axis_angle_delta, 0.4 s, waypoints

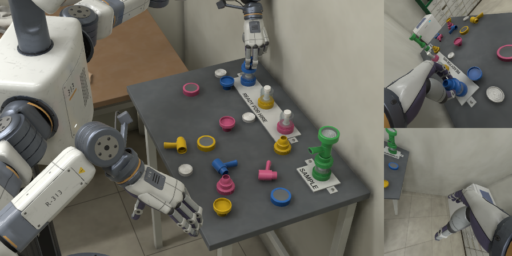R 399 -331 318, 0 0 -100, 100 0 0, 96, tips 15 -12 123, 21 106 124, 4 106 125, -13 107 122, -28 104 102. L 512 548 88, 0 -4 -100, -22 97 -4, 27, tips 16 -25 124, 24 -67 125, 5 -67 125, -10 -43 56, -22 -42 51. Base. Camera 561 -1046 1186, -11 74 -66, 99 14 -1

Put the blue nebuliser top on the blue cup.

right position: 0.1 0.1 0.0
left position: 0.0 0.1 -0.2; rotation: -0.02 0.02 -1.00 5.6; gripper: 1.3; thumb: 0.0 -2.1 -0.6; index: -0.2 1.1 -0.3; middle: 0.0 1.0 -0.4; ring: 0.0 0.1 0.0; little: 0.1 0.1 0.1
base: 0.0 0.0 0.0
